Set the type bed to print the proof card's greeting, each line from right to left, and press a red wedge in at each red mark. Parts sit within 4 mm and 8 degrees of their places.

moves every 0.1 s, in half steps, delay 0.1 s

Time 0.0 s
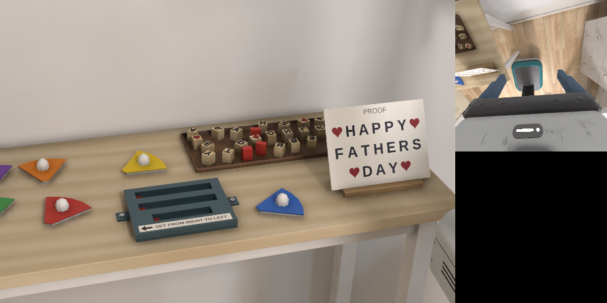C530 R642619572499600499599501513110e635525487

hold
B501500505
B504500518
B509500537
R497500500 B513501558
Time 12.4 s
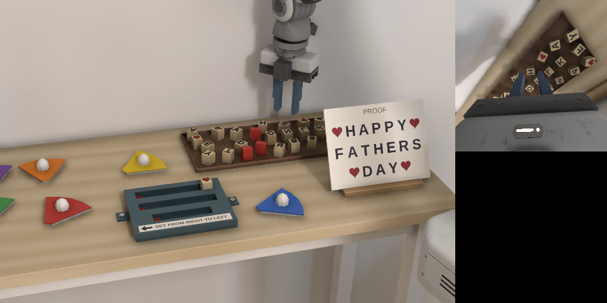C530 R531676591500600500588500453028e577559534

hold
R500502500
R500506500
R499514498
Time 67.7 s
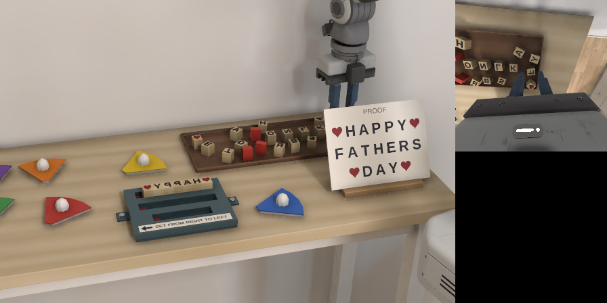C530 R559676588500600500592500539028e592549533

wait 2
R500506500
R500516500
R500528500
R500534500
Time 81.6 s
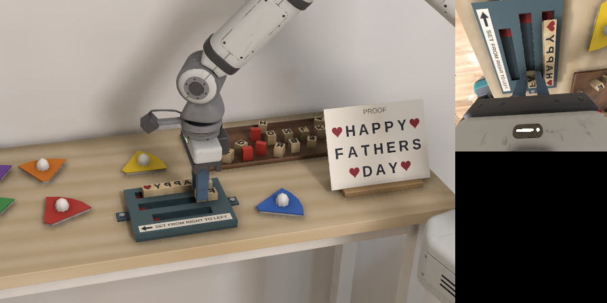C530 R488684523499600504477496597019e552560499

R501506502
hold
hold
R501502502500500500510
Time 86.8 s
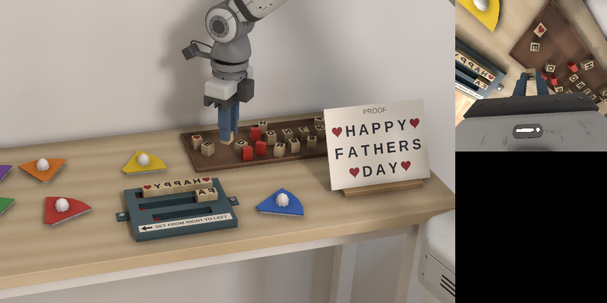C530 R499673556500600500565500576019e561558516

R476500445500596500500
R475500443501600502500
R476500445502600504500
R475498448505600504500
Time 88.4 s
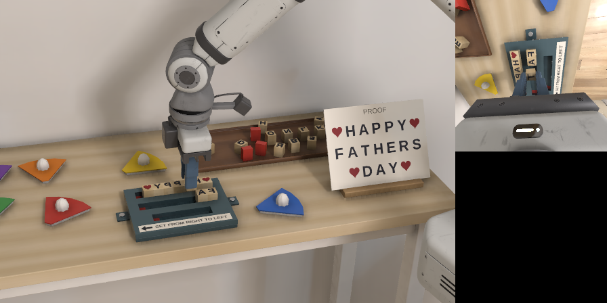C530 R483676522497599512524512404019e553557495

R497530499
R497530499
R498520501
R500512500
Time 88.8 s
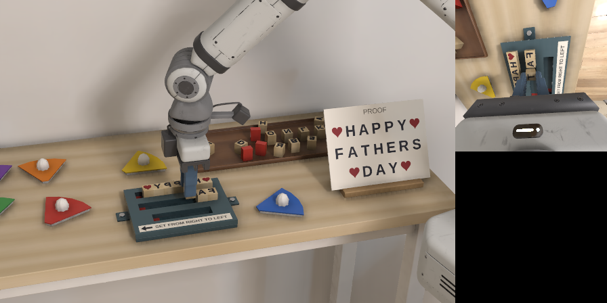C530 R482681521497599512523512403019e550560496

R500506500
R500502496
R503502494497500499500
R504506498492500497500
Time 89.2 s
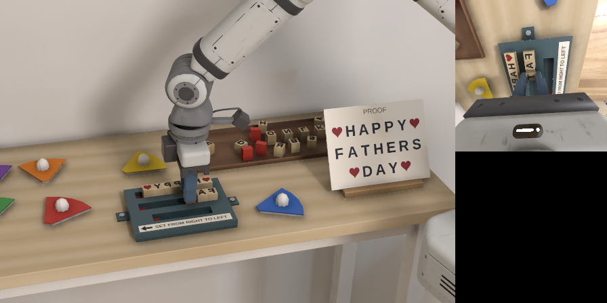C530 R482683521497599512523512403019e550561496

R507510501485502497500
R505512502485500497500
R503510501487500497500
R500506500492500497500
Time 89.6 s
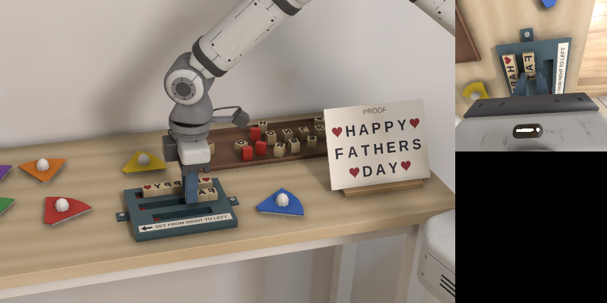C530 R483684521500600501523501403019e549563499

R500504500497500499500
hold
hold
R500500500
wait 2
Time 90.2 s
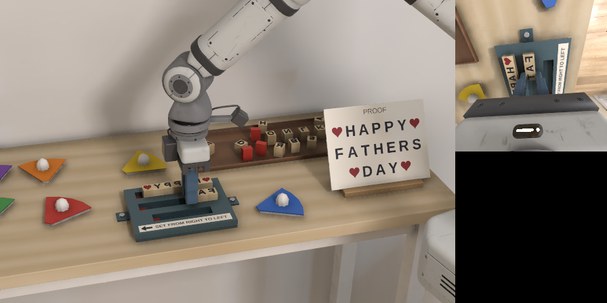C530 R483685521500600500523500403019e549563500

hold
R500500500500500500510
R500500500500500500509
hold
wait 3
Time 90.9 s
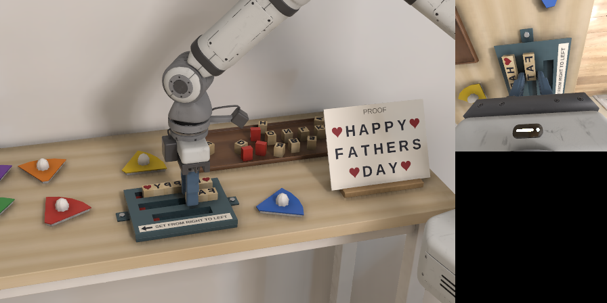C530 R483685521500600500523500403028e549564500

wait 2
R500486500
R503470501
R507452510502494499500
R516446526501486497500
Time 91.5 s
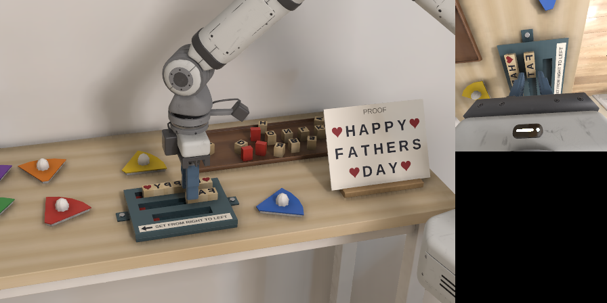C530 R484679522500600500525500403028e552560499

R531460556502472495500
R547482586503458492500
R556496608504446491500
R562500619506440490500
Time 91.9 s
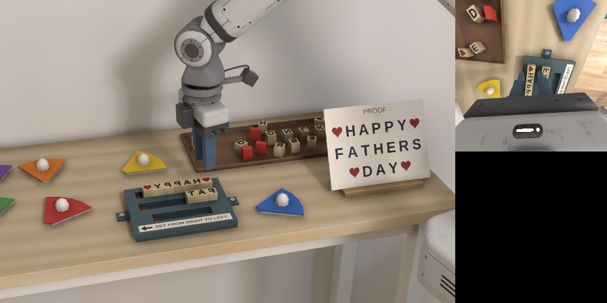C530 R494673543505600504557500418028e557557506

R566500623509436491500
R565498626509436491500
R564498624510436493500
R562500623511436494500
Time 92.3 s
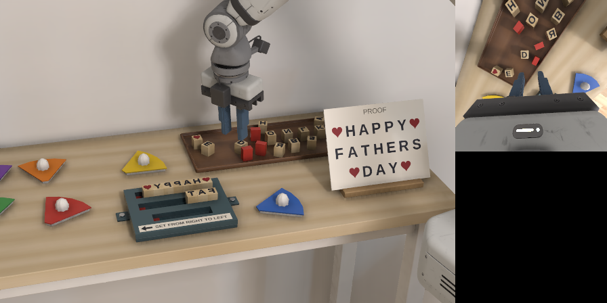C530 R509673569506599513589500454028e563557518

R559502618509440495500
R552504606505446497500
R538512577502460499500
R525516548500474500500
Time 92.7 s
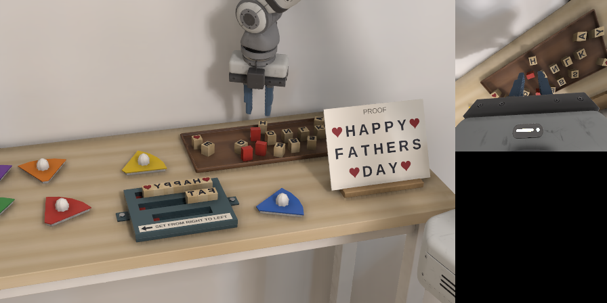C530 R519675589502599517599500487028e570559528

R511512521502486499500
hold
hold
hold
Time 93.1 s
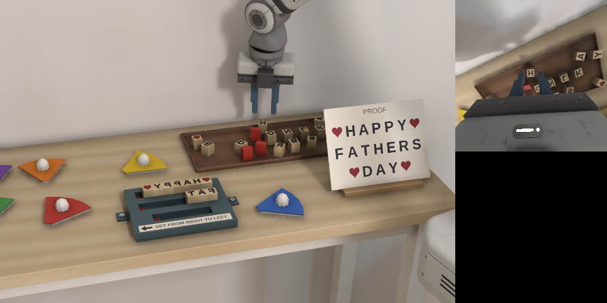C530 R520676591502598518600500491028e570560530

R500506500
R499514498
R497526499498502501500
R497534499
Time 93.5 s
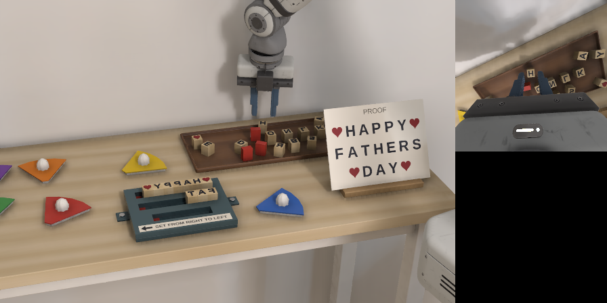C530 R519680591502599517600500490028e569562530

R500534500
R499528498
R500516500
hold
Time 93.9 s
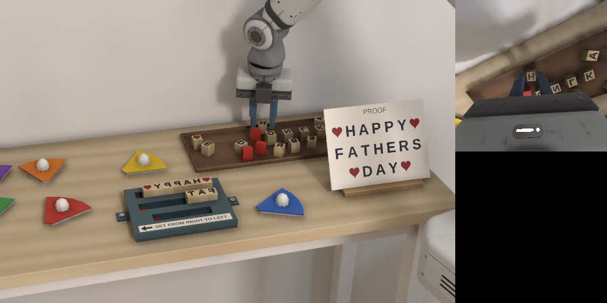C530 R519685591502599517600500490028e568565532

hold
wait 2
R501498497500500500472
hold
R500500500
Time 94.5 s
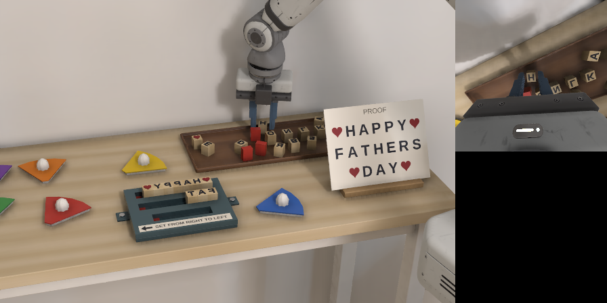C530 R519685591502599517600500490025e568565532

hold
hold
hold
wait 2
R500484500
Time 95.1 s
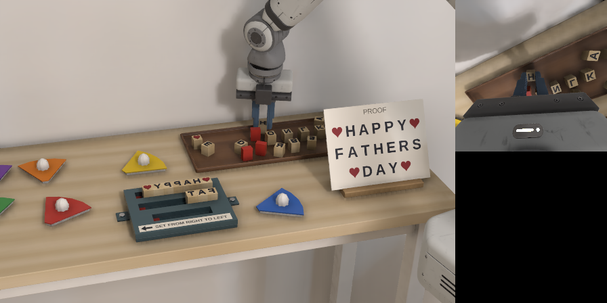C530 R519685591501599517600500490017e568565532

R500468500
R499448498500496500500
R496440493500490500500
R486456478500470500500
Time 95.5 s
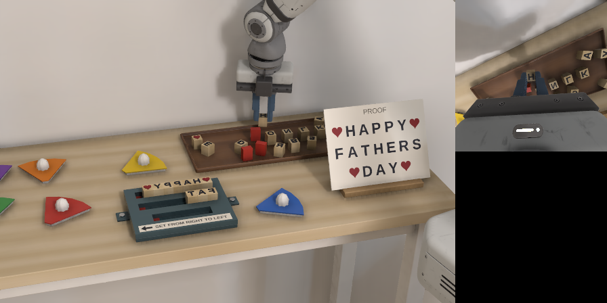C530 R519676590501599517600500494017e571560529

R475480461502446499500
R462496443502422499500
R453498430500406500500
R452498426499398498500
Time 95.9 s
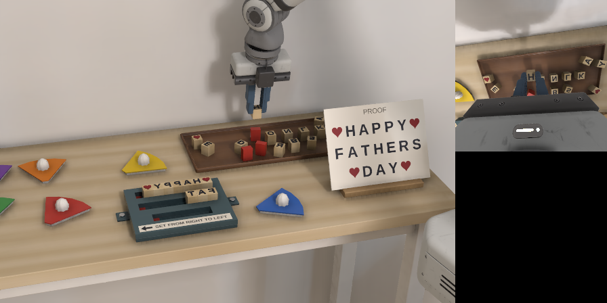C530 R512673581493598517593500538017e570555523

R452500424499396498500
R453502423500396500500
R453500423500396500500
R453498423500396500500
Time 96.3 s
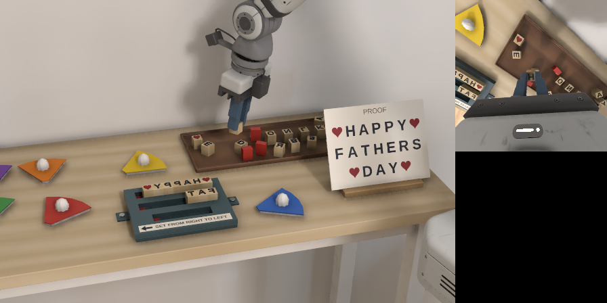C530 R502673564484598507540500592017e567554518

R456500424500396500500
R456500424502394499500
R456500424506394499500
R457500425508396498500
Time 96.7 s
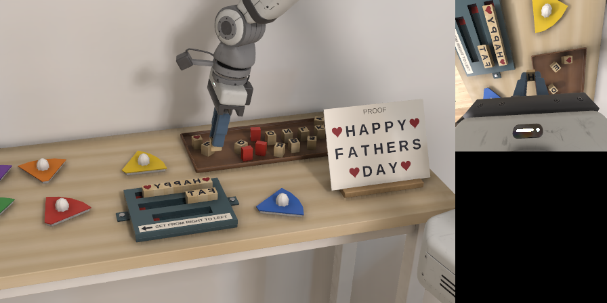C530 R492673548484599495463499593017e562555512

R460500426508396498500
R460500426509396495500
R461500428511398494500
R461500433511402494500
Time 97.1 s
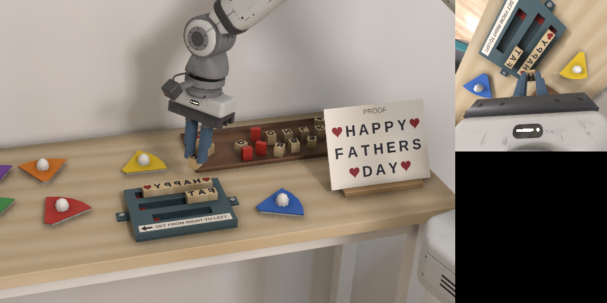C530 R483673532492599492408496539017e555559505

R466504439508412494500
R474512455506434495500
R484516472503460496500
R494510488499482498500
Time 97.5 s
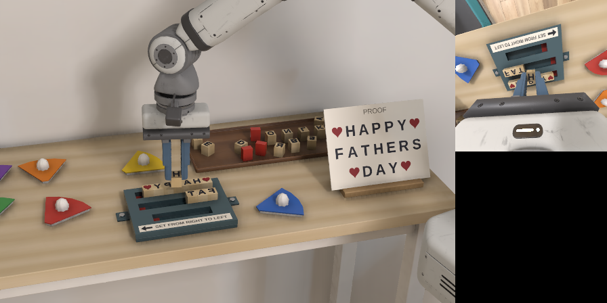C530 R476675520500600495402499482017e549564499

R498504496500494500500
hold
hold
R502512504500498500500
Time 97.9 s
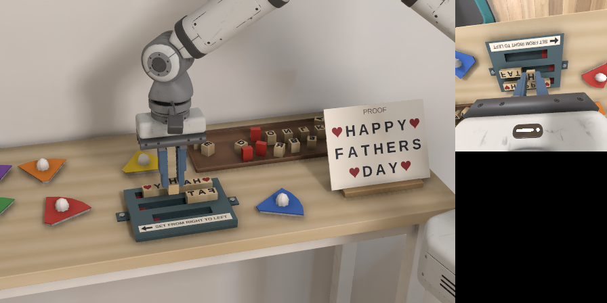C530 R476676519501600495403500477017e548564499

R500526504
R499530503
R500522500
R502512499
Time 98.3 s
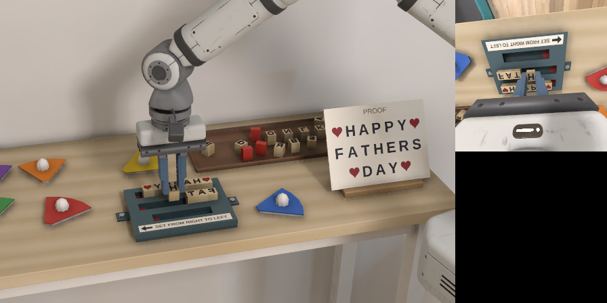C530 R476681520501600495403500476017e547567500

R502506499
R501502497
R502502495497500499500
R501504497490498498500
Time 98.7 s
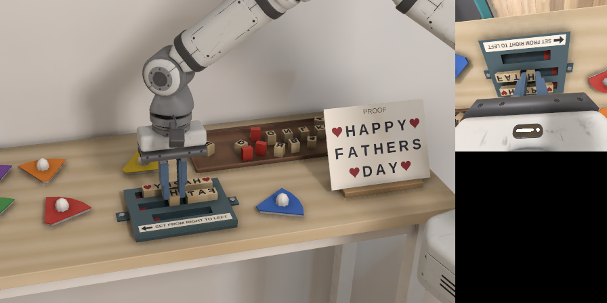C530 R476682519501600494403500476017e546567500

R500510500484500495500
R501512502484500495500
R501510502489500497500
R501504502495500498500
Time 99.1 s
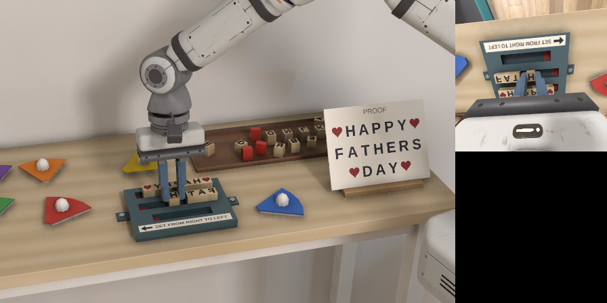C530 R476684520504599484403500476017e545572504

hold
hold
R501502502501500502510
R501502502501500502505
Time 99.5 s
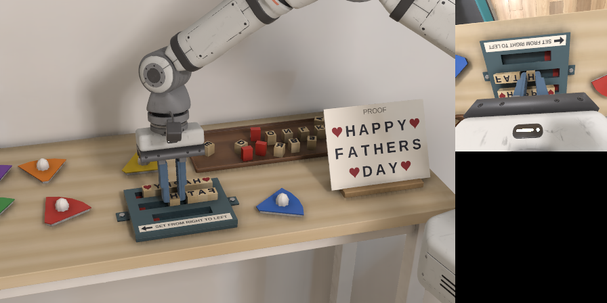C530 R476684520504598483403500476017e545572504

hold
hold
hold
hold
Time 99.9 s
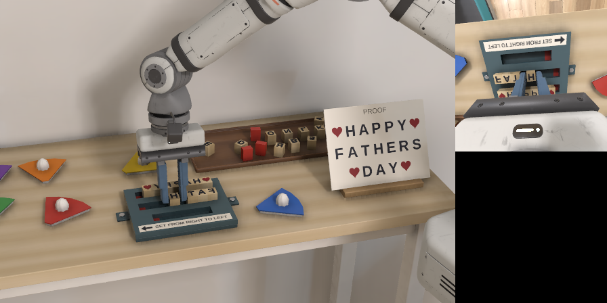C530 R476685520504598483403500476022e545572504

R500484500
R500466500500502500506
R503450505502510499500
R506446515502524499500
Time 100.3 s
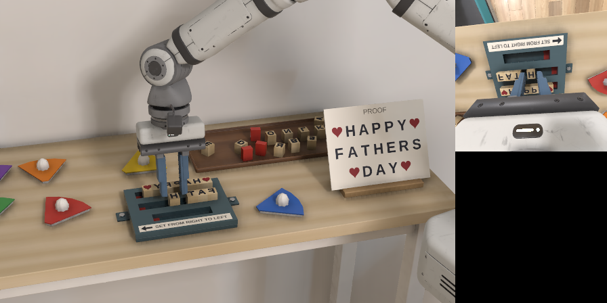C530 R476677521503599484402500481028e547568503

R509462534504550500500
R513484552507576501500
R517496563506594499500
R520500569508602498500
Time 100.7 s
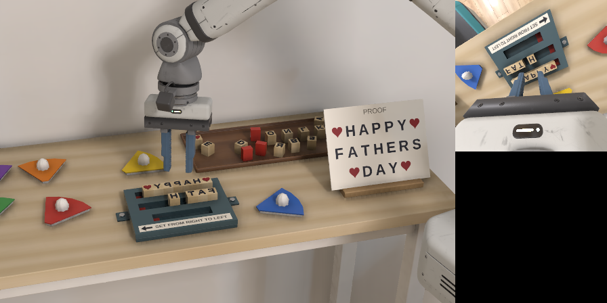C530 R479673532496599489408500540028e552563507

R521500570509606495500
R522500572506608495500
R522500572505608493500
R523500571504608491500
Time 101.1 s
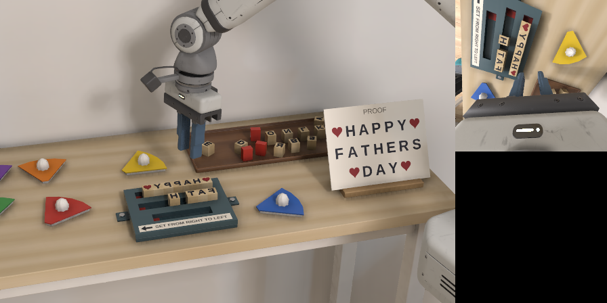C530 R483673546495600497456500590028e555562512

R524500569503606492500
R523500567501606493500
R524502564500602496500
R519504558499594498500
